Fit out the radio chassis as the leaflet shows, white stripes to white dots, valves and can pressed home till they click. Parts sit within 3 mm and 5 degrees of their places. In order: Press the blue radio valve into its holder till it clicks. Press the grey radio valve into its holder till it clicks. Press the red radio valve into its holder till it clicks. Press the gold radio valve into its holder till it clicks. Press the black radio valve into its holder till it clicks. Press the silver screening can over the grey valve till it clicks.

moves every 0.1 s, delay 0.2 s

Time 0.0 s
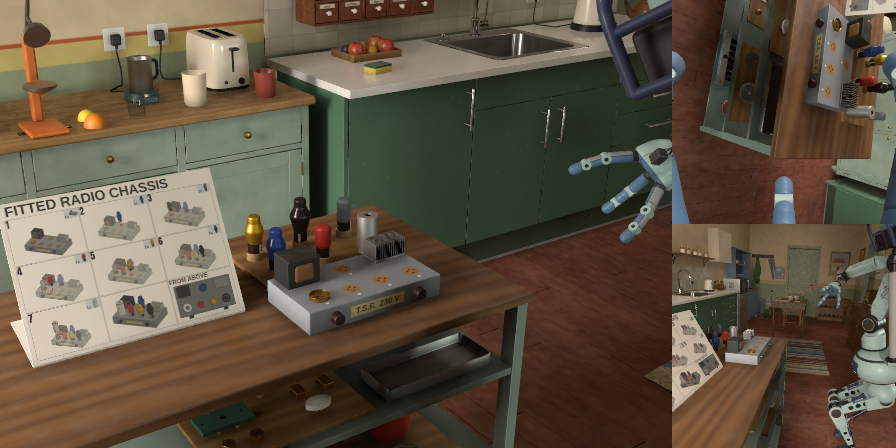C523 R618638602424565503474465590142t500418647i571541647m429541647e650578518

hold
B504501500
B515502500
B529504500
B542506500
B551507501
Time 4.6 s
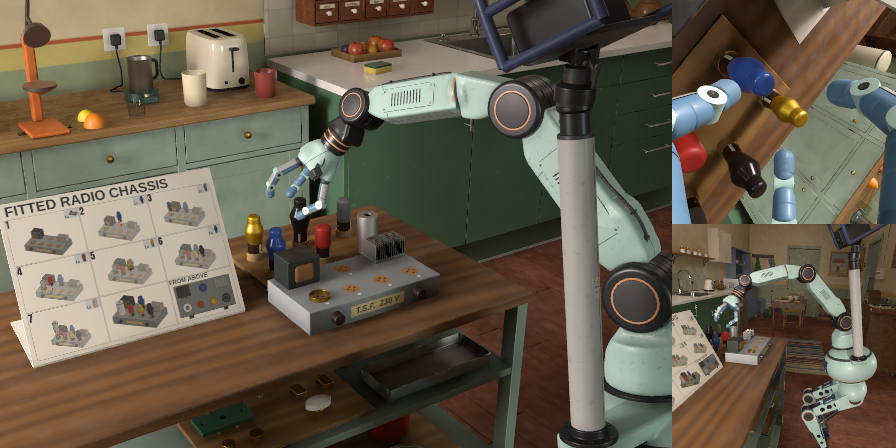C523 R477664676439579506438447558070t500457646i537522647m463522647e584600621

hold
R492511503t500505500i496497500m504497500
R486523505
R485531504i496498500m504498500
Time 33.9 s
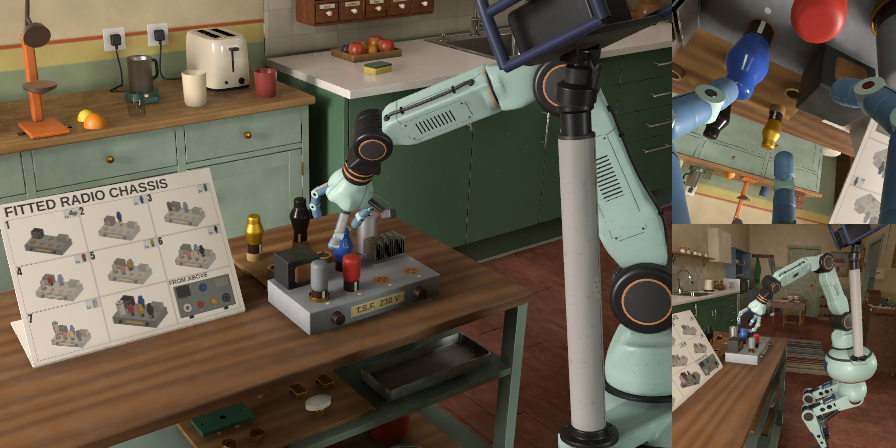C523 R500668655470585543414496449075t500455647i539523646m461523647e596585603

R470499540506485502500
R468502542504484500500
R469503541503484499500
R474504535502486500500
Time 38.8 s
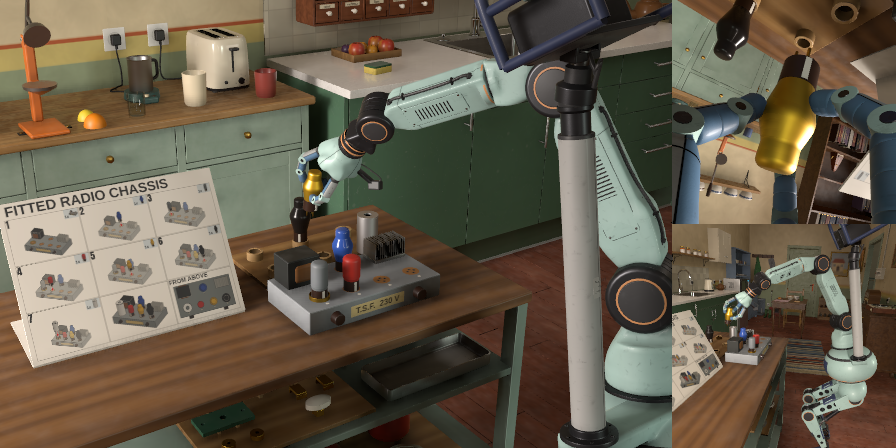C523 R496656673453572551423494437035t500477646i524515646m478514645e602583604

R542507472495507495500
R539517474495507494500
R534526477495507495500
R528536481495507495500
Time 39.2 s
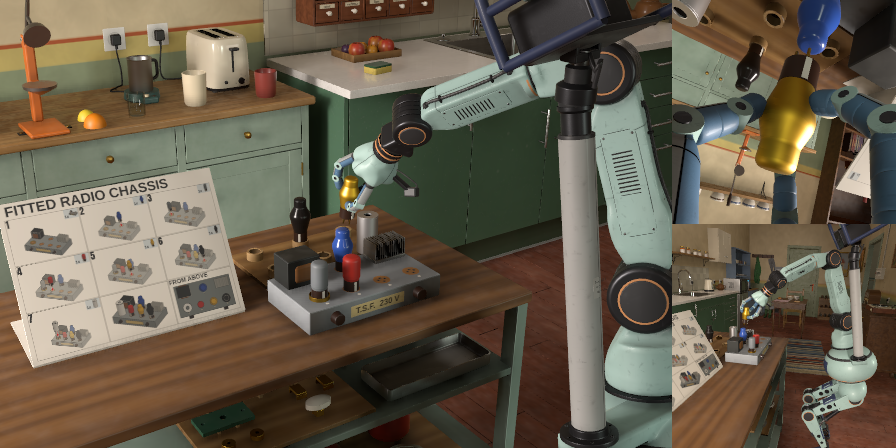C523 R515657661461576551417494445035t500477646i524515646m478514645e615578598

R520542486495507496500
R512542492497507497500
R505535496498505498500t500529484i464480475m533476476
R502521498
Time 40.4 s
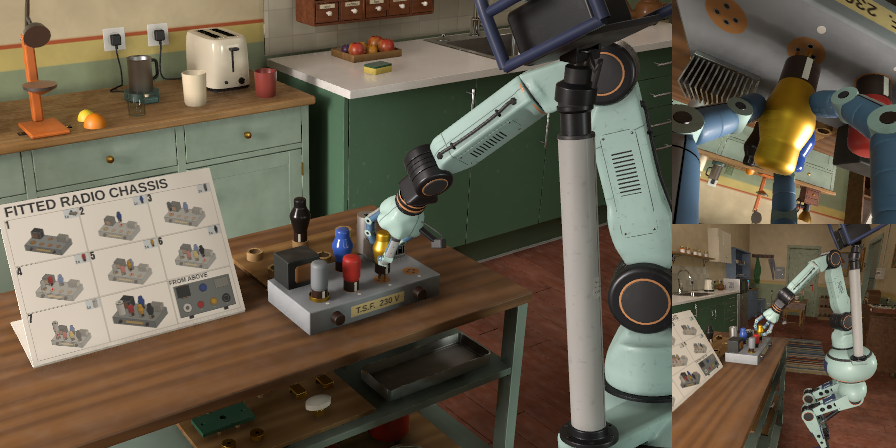C523 R527681653474582550410498457035t500477646i524515645m478513645e610579599

R498505502
R499507502
R500507500
R501506499
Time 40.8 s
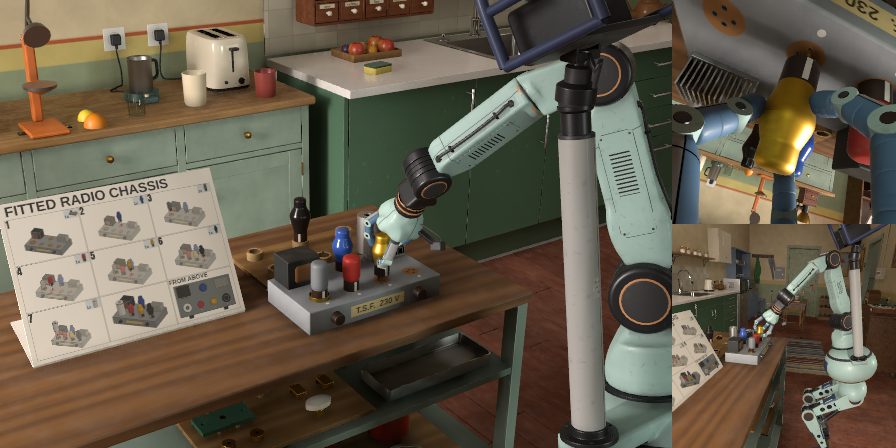C523 R527683653474582550410499456035t500477646i524515645m478513646e608580600

Ri466478475m535477475
hold
hold
R500507500
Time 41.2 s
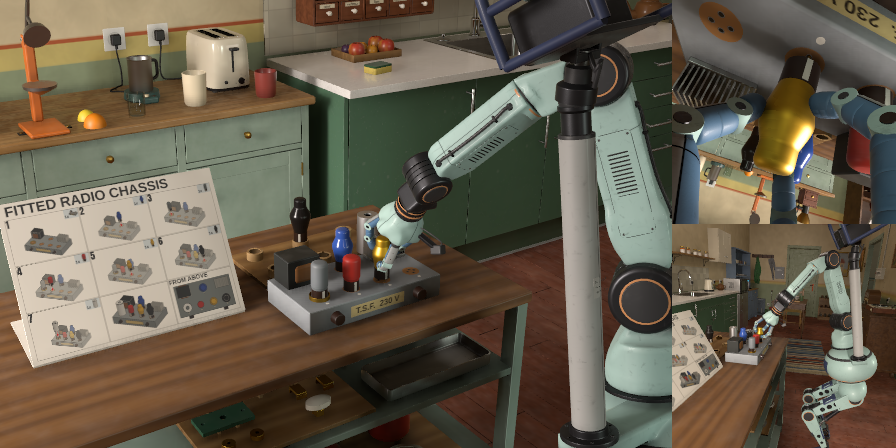C523 R527684653474582551410499456035t500477646i523515645m477513646e608580600

R499512500
R499514501
R499515502t500530483i467479477m537480474
R500512502
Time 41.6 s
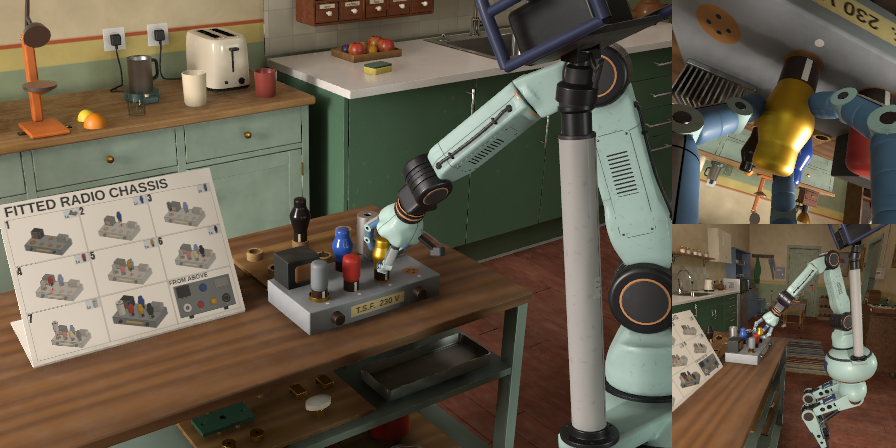C523 R527686653474582551410498456035t500477646i523515645m477512646e607580601

R500511502
R499506501
R499502501
R500499501
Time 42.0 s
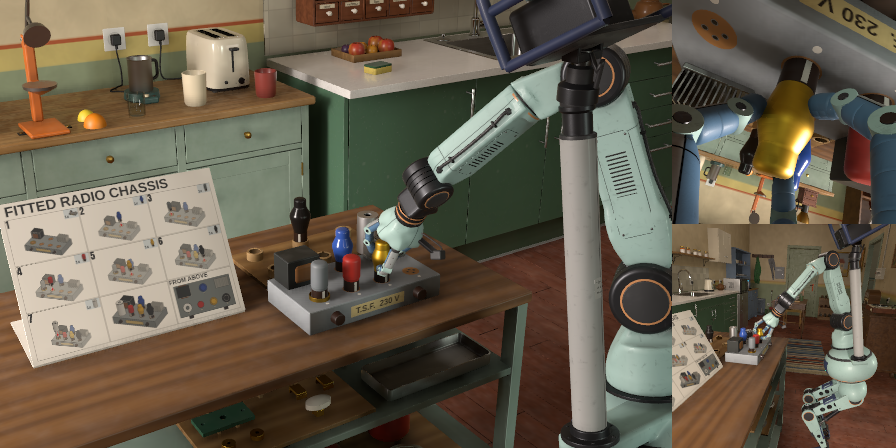C523 R527686653473582551410498456035t500477645i522515644m476513645e607580601

R500497500
hold
hold
Ri465479476m535478475
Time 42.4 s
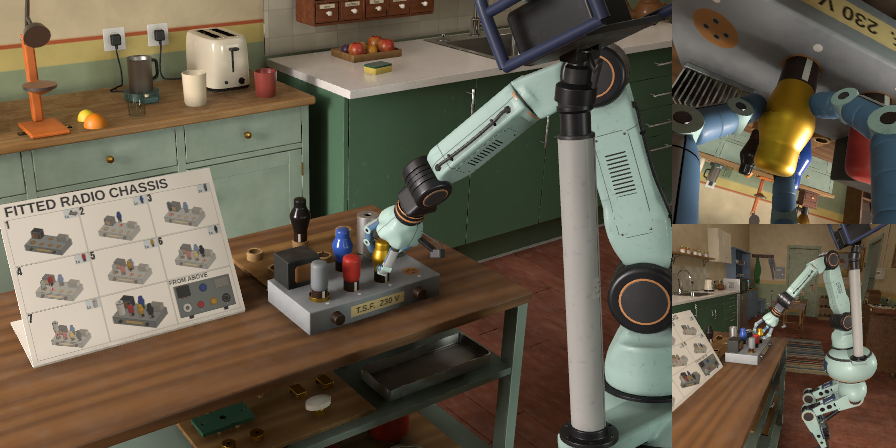C523 R527686653474582550410498456035t500477645i523515645m477513645e607580601

hold
Rt500523489i472483484m528483483
R500499500t500508497i490494496m511494496
Rt500499500i501500500m499500500
Rt500497500i502502500m498502500
Rt500496500i504502500m496502500
Rt500480500i515508500m485508500
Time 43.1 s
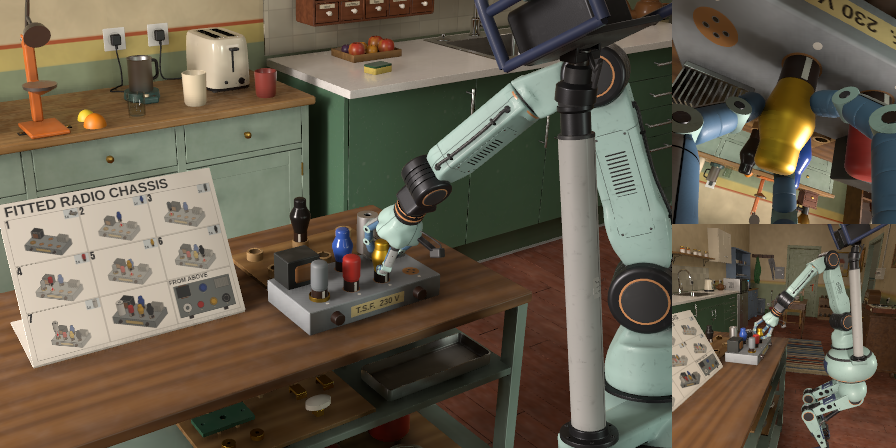C523 R527686653474582550410498456040t500475646i526516646m476515646e607580600

R500498500t500476500i521511500m482510500
R500487500500501501500t500482500i514507500m486508500
R500473501499502502500i505502500m493504500
R498461506497504507500
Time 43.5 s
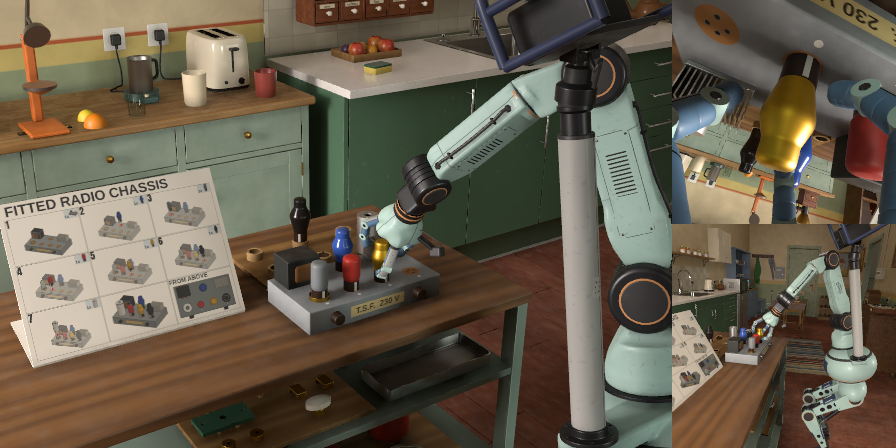C523 R527683653474582551410498457079t500453646i543525646m460523646e609580600

R495457513495507511500i499499501
R489460524494508513500
R484470534494508514500
R480482541494508514500
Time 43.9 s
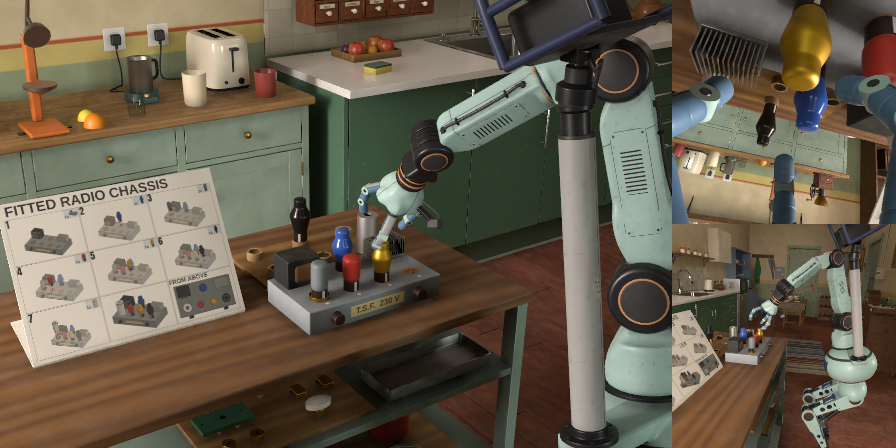C523 R524666658467581548408482466081t500451646i542524647m458524646e616577598

R479492544494508512500
R478499547492508511500
R478505547491508510500
R478510546491508509500
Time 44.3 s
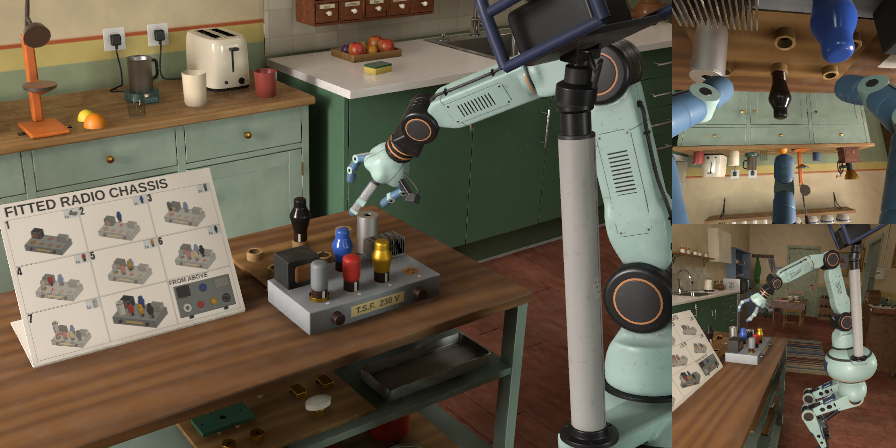C523 R515661677457579543410462480081t500451646i542524647m458524646e608581604

R479513544491508508500
R482513537492507508500
R486512529494506507500
R493507516497504504500
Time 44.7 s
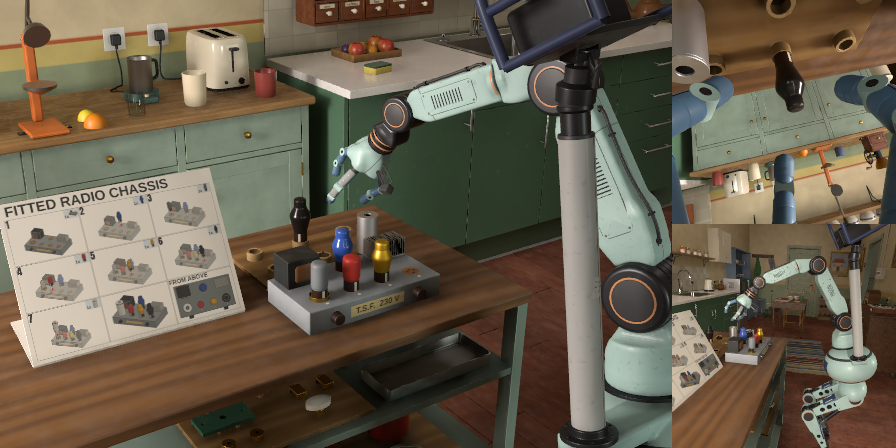C523 R505666695452580537414450496081t500451646i542524647m458524646e597590617

R498503505
hold
hold
hold
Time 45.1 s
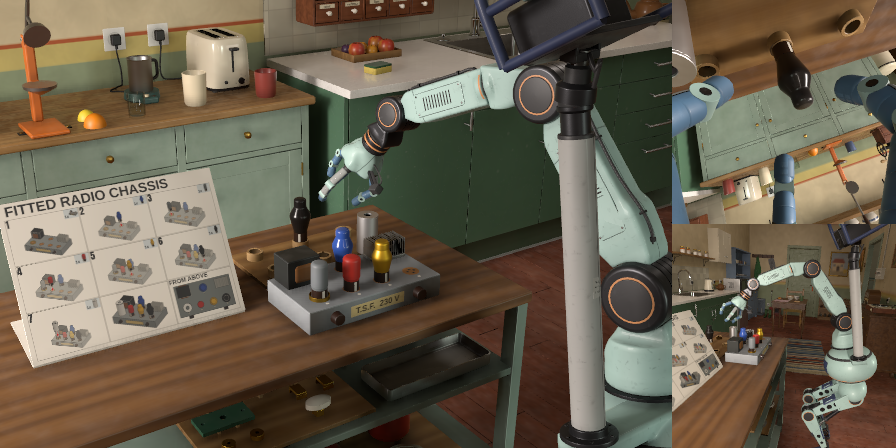C523 R503667699451579537415447501081t500451646i542524647m458524646e595593620

hold
R487507509t500505501i496498500m504497501
R474514519
R467520524t500505500i496498500m504497500
R468522524t500505500i496497500m505498500
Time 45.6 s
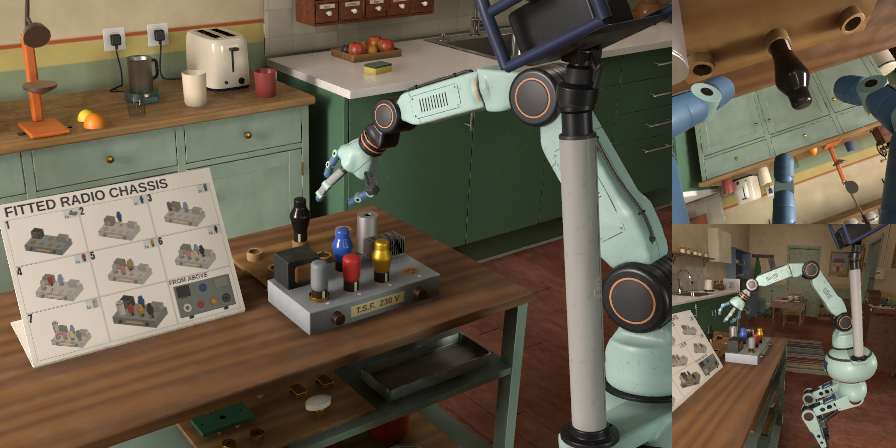C523 R498670703451579537415447501075t500455647i540523647m461522647e590598624

R471525522t500506500i496497500m505498500
R474529519t500505500i495497500m505498500
R480531514t500505500i495498500m504497500
R488529508t500506500i495498500m505497500
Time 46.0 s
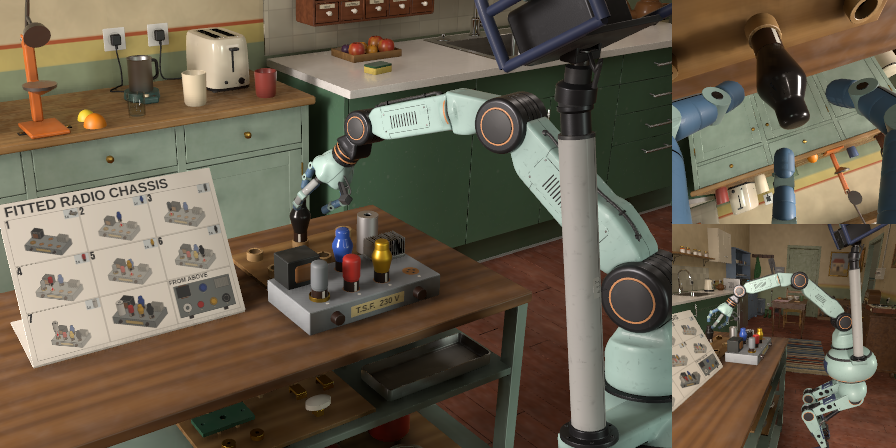C523 R485681713451579536415447501064t500461647i536520647m466520647e578614633

R495518503i495497500m505497500
Rt500506500i495497500m505497500
Rt500506500i495497500m505497500
Rt500506500i495497500m505497500
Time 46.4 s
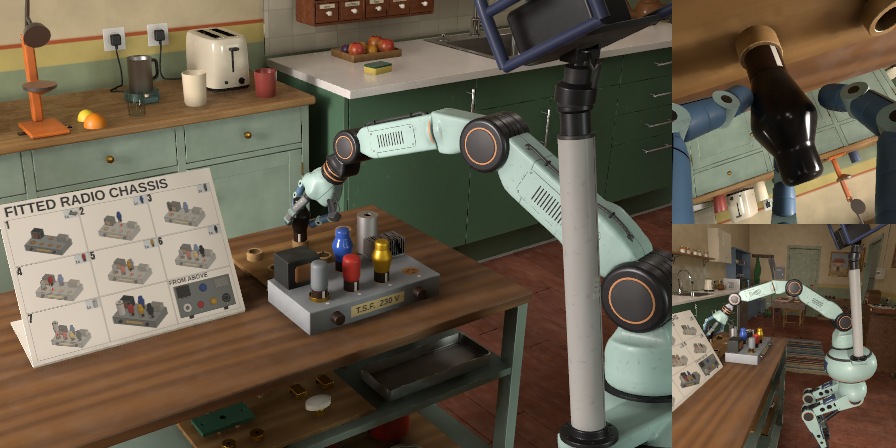C523 R482689715451579537415447501051t500467647i530517647m471517647e575620636

Rt500501500i495497500m505497500
Rt500507498i491495497m509495497
Rt500519492i476486488m523487488
Rt500531485i464480477m535480477
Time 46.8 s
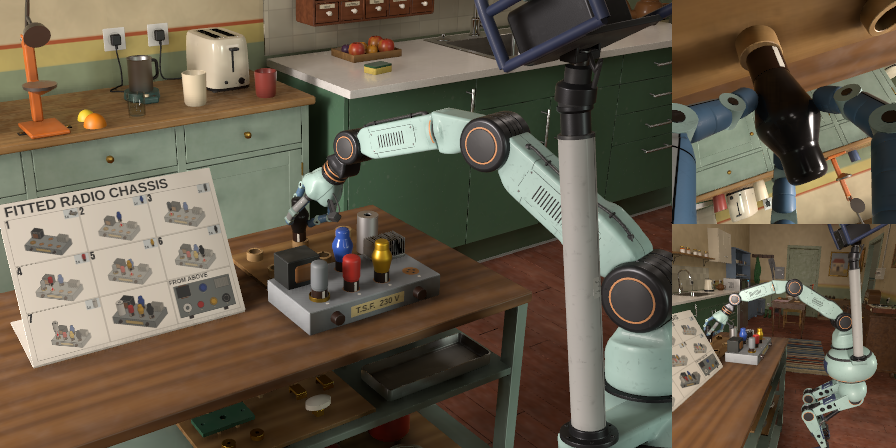C523 R482689715451579537415447501045t500470647i527516647m474515647e575620636

R500497500t500532482i462478474m537479474
R500493500t500531483i463479475m537480475
R500486500
R500481500t500530484
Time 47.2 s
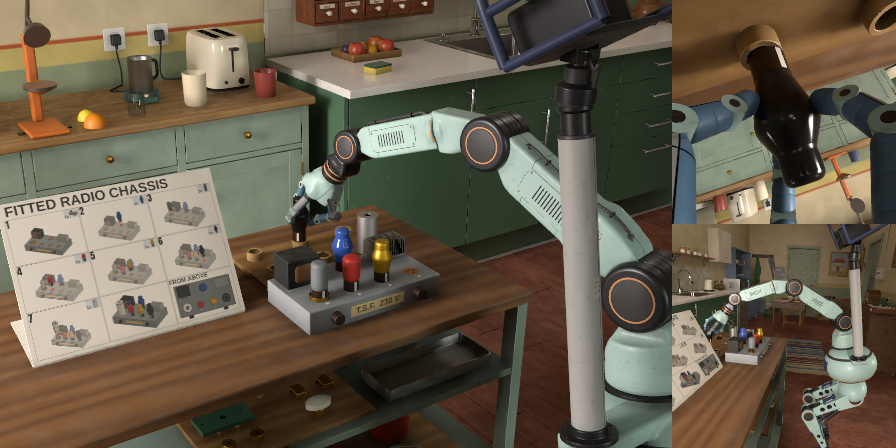C523 R482688715451579537415447501041t500473646i526515646m475514646e575620635

R500478500i463478475
R500478500
R500486500
hold
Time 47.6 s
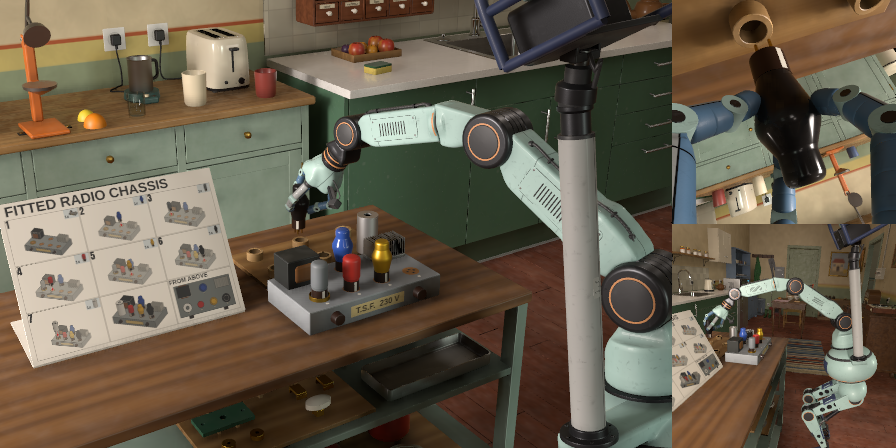C523 R482679715451579537415447501041t500473646i526515646m475514646e576618634

hold
hold
hold
R509488493500496500500
R520477484501492501500
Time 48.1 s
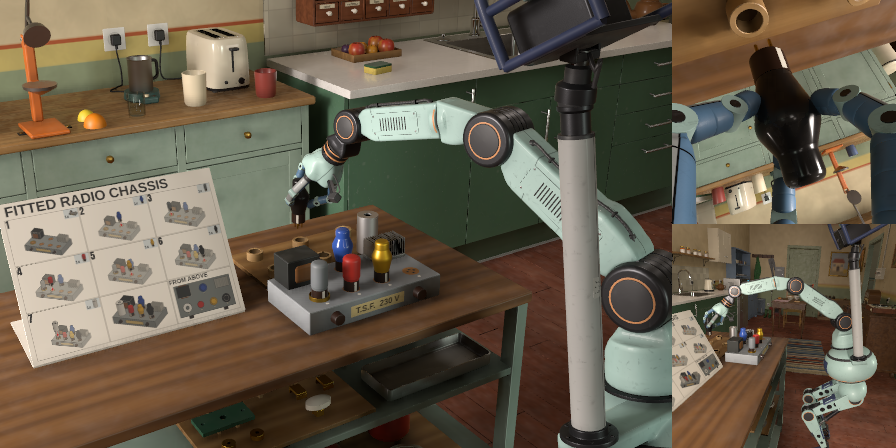C523 R482678715451579537415447501041t500473646i526515646m475514646e576617634

R531475475502489502500
R538481470503488502500
R541486467504488502500
R542489465504487502500
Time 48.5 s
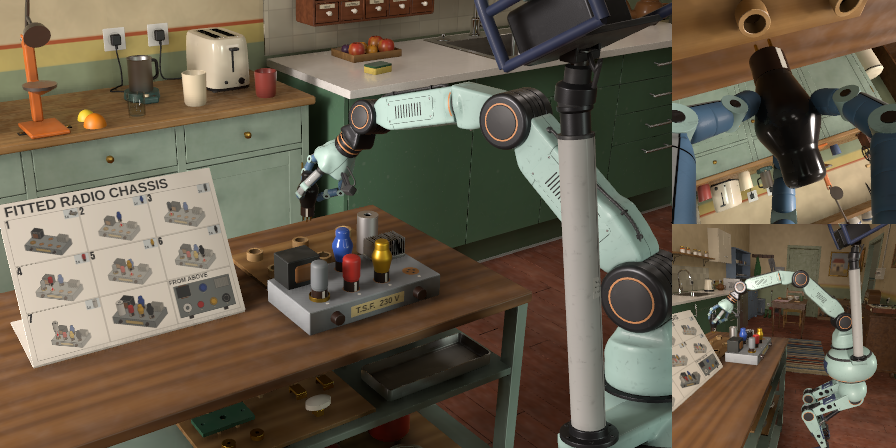C523 R492670707445577532417445489041t500473646i526515646m475514646e589600627

R543492465502487501500
R543495466501487499500
R542498465500487498500
R542500465499487497500
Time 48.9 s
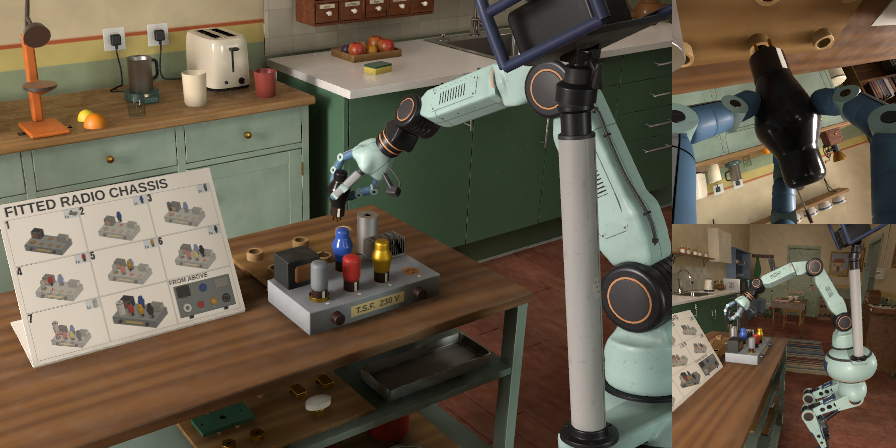C523 R510665692437573525423444471041t500473646i526515646m475514646e605586615

R542503465498487496500
R542507466497486495500
R540514467496486495500
R536521470496487495500
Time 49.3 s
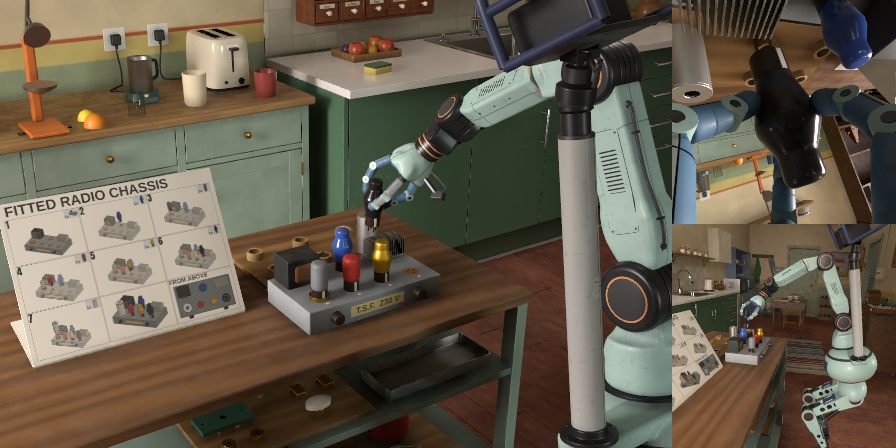C523 R528666676436576513427446457041t500473646i526515646m475514646e615579605

R526527479498489496500
R515528488499491497500
R507518495
R502506498499498499500t500529485m538481475
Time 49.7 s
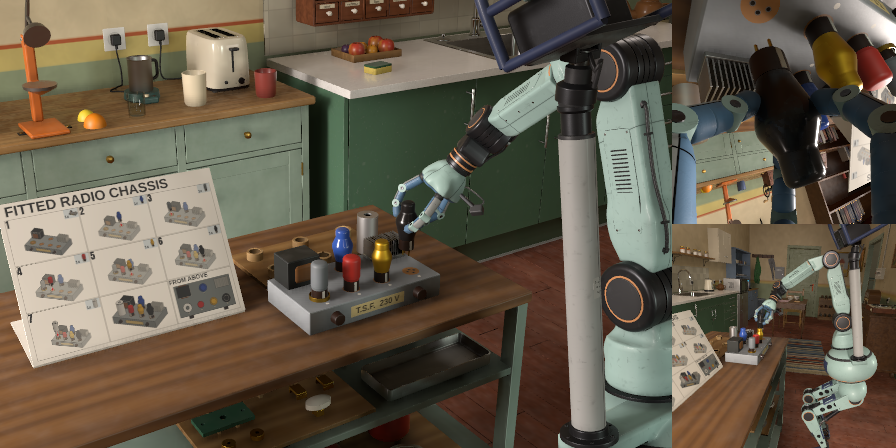C523 R542676665439579500433449446041t500473646i526515646m475514646e617579604

hold
hold
R501502499500500502500
R502504497500501504500
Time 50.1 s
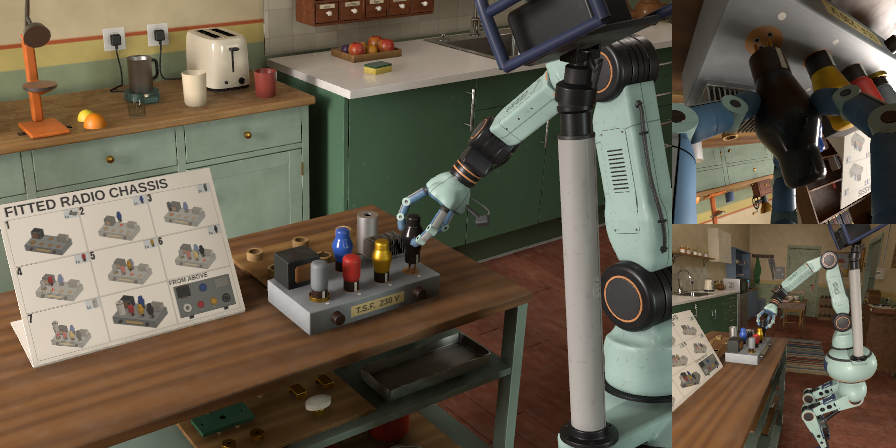C523 R543679664440580497434449444041t500473646i526515646m475514646e617579605

R501503498
R500502499
R498503500
R497505501
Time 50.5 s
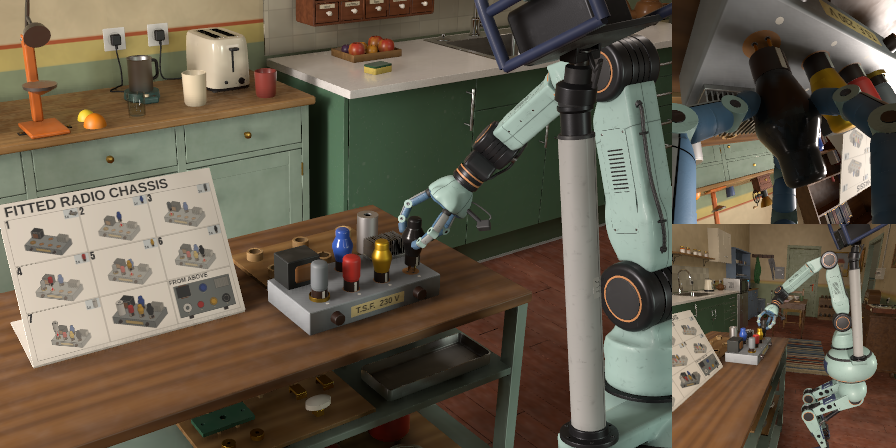C523 R543680663437578498436447445041t500473646i526515646m475514646e617579605

R498507500
R501508500
R501507500
hold
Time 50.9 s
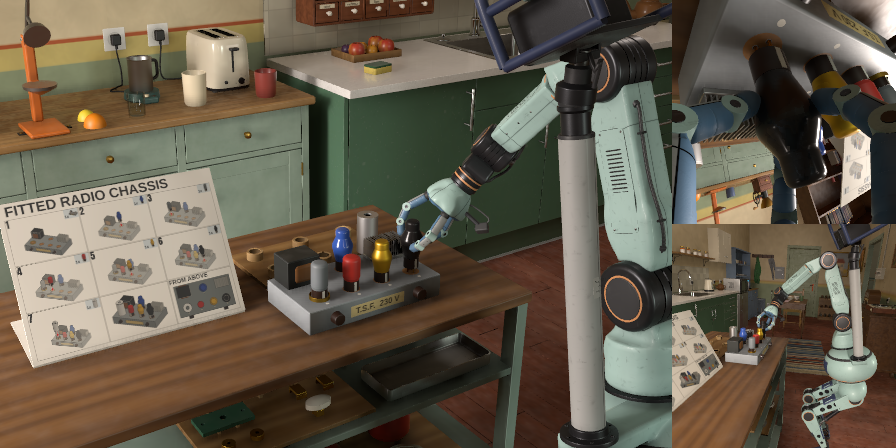C523 R542682663438578498436447445041t500473646i526515646m475515646e616580606

hold
hold
R500507499
R499511499
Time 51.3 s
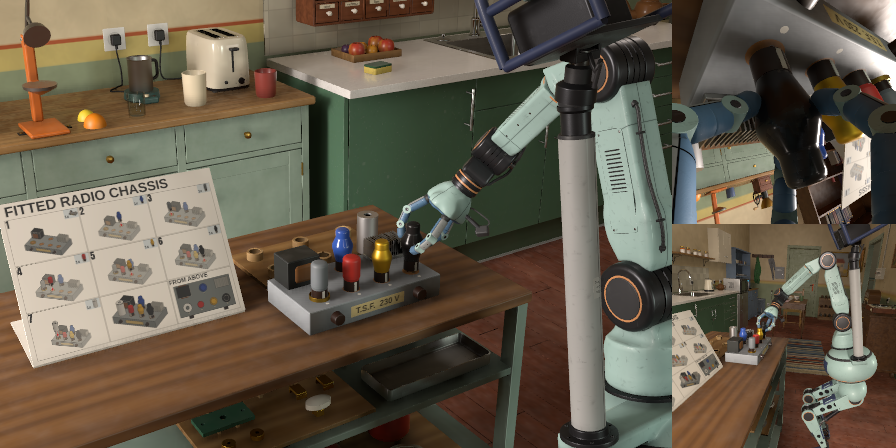C523 R543683663437578498436447445041t500473645i526516646m475515646e616580607

R499514499
R498515499m537477475
R498512499
R498510499
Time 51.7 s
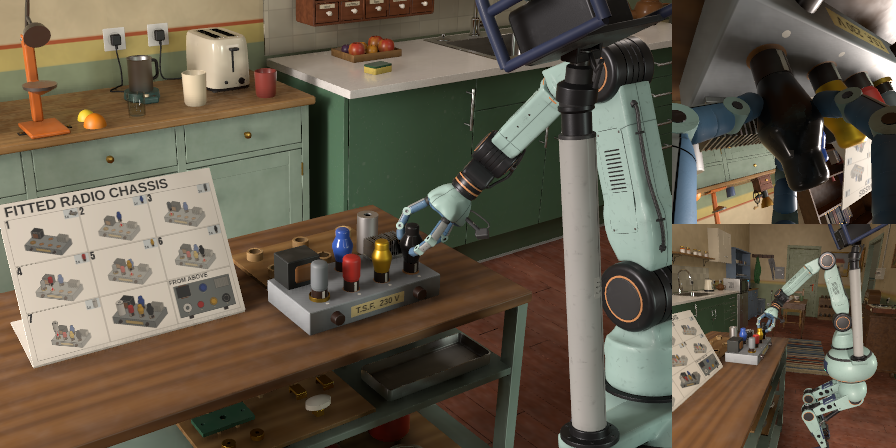C523 R542685663437578498436447445041t500475644i524518646m474516646e615580608

R499506499
R499501499
R499499499
R500497499
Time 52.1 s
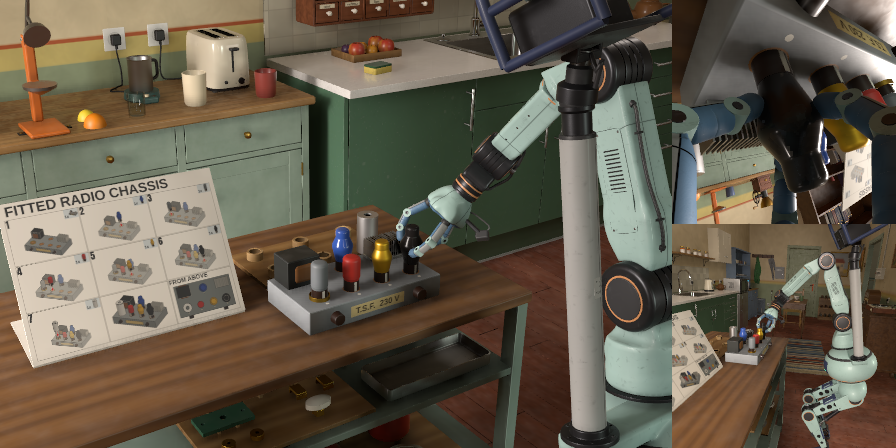C523 R543685663437578498436447444041t500475644i524518646m474516646e615580608

hold
Rt500529484i464478476m537480476
hold
hold
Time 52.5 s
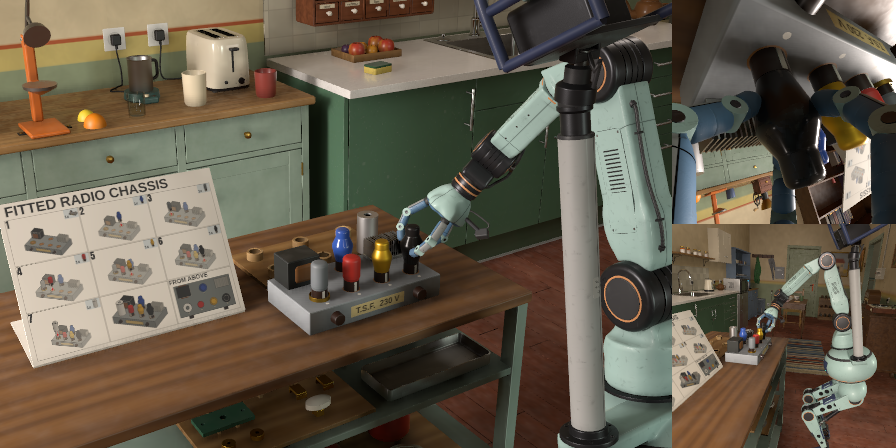C523 R542684663438578498436447445042t500473646i525516646m474514646e615580607

Rt500516494i480488491m521489491
R500500499t500499500i499500500m500499500
Rt500498500i502501500m498501500
Rt500496500i503502500m497502500
Rt500490500i509505500m492505500
R500498500t500484500i513506500m488508500
R500484501501500499500t500487501i510504500m491506500
R499469502503499498500t500494501i505502500
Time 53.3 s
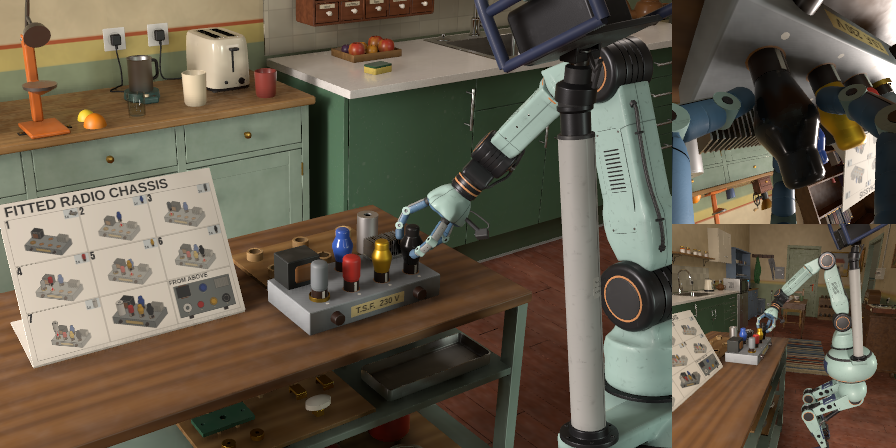C523 R542684663437578498436447445061t500462646i533520647m466519647e615580607

R496459507507499495500m499501500
R492456516510499493500
R487467530512499491500
R482484542513499491500
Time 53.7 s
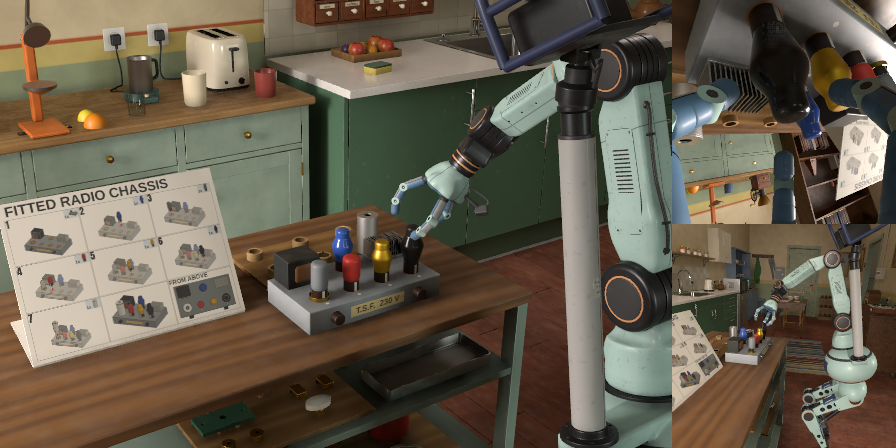C523 R541668666443582505433457440072t500456647i538522646m462522646e619577600

R479501548511499489500
R479514547509499487500
R480522546507499486500
R481526544506500485500
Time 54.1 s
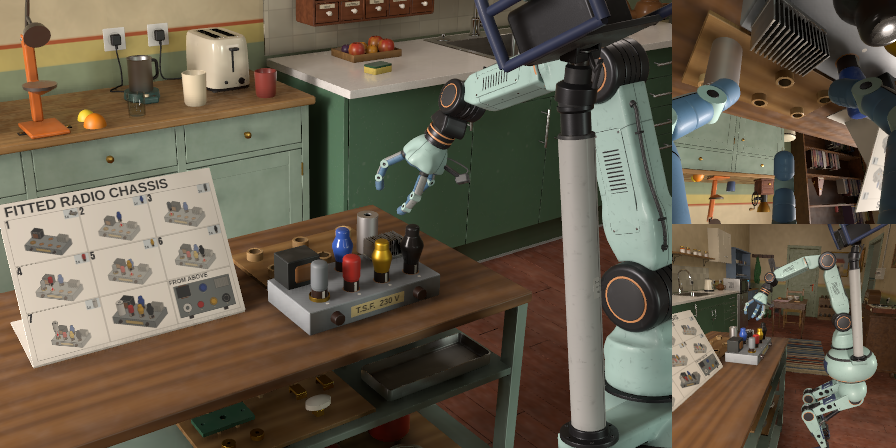C523 R534667686458589517429479433072t500456647i538522646m462522646e610583611

R484526537506500487500
R487522528505499490500
R493513515503499495500
hold
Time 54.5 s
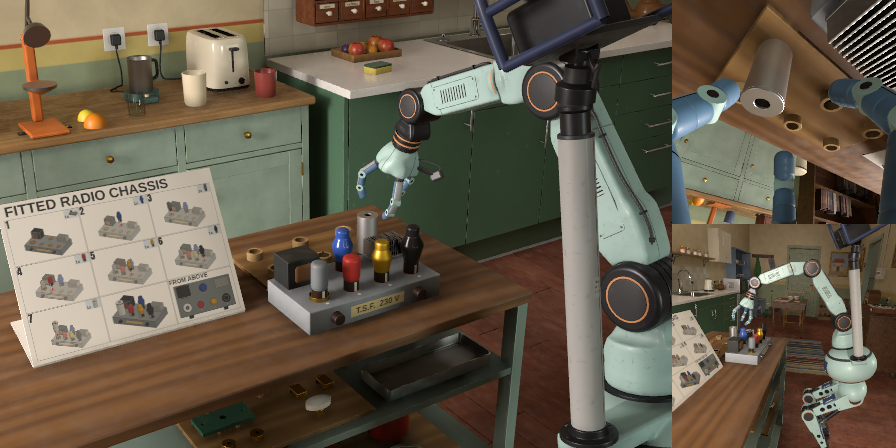C523 R527677703475594524427498431072t500456647i538522646m462522646e597594624

R500501500501500500500
hold
hold
R491512510t500505500i496497500m504498500
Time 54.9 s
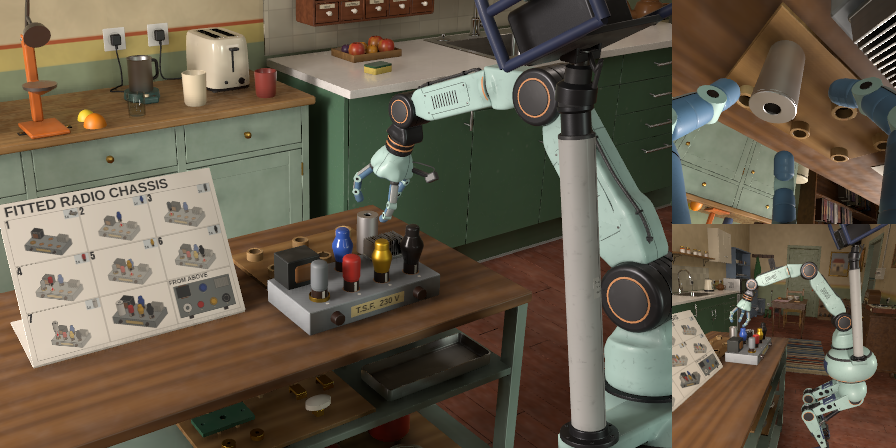C523 R527678704476594525427500431072t500456647i538522646m462522646e596595625

R483523518
R484531517t500505500m504498500
R490529510t500506500i496498500m504498500
R496517504t500506500i496498500m504497500
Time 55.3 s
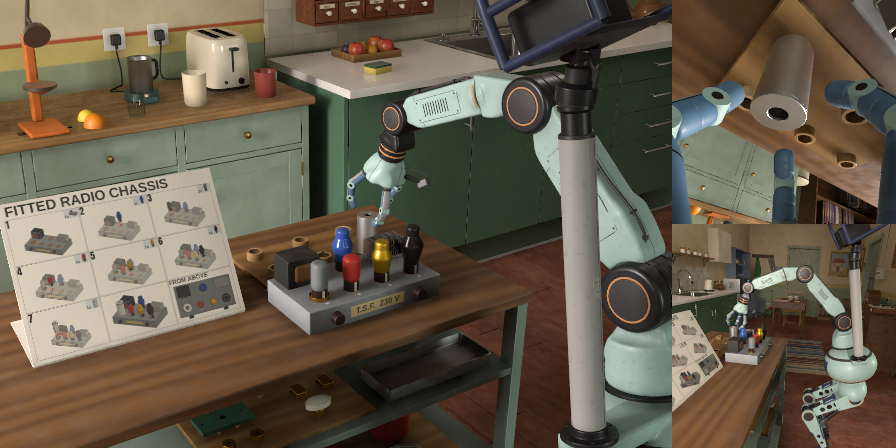C523 R521686709477594524427500431064t500461647i535520647m465520647e590603631

Rt500506500i496498500m504497500
Rt500506500i496498500m504497500
Rt500506500i496498500m504498500
Rt500506500i496498500m504498500
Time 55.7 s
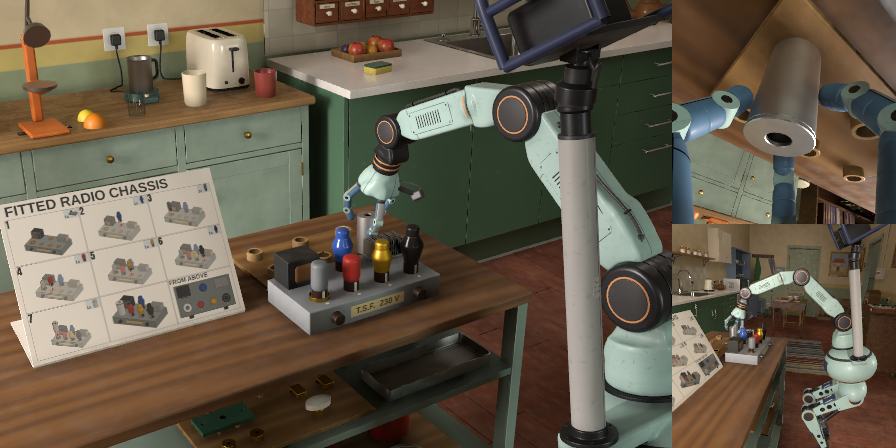C523 R520690710476594525427500431053t500468647i531518647m469517647e589605633

Rt500500499i500499500m504498500
Ri501500500m501499500
Rt500514495i485491494m514492494
R500497500t500526489i470483485m528484485
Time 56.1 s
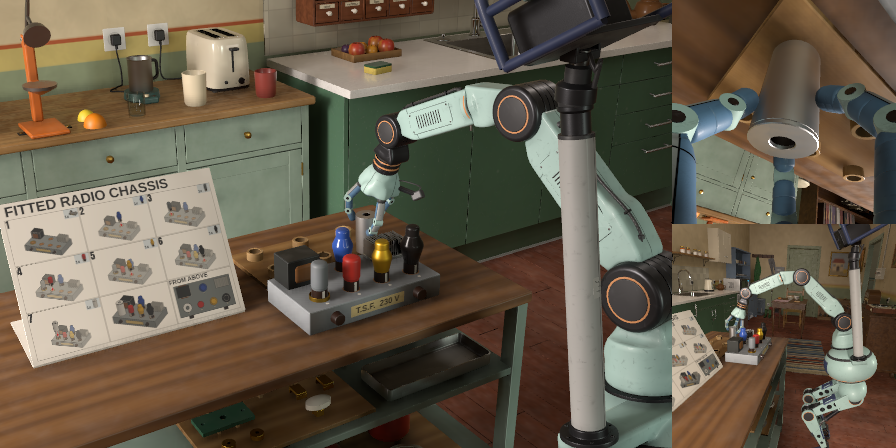C523 R520690710476594525427500431049t500469647i530517647m472516647e589605633

R500493500t500534483i461477475m537479475
R500486500m535479477
R500481500t500531484m534479478
R500479500
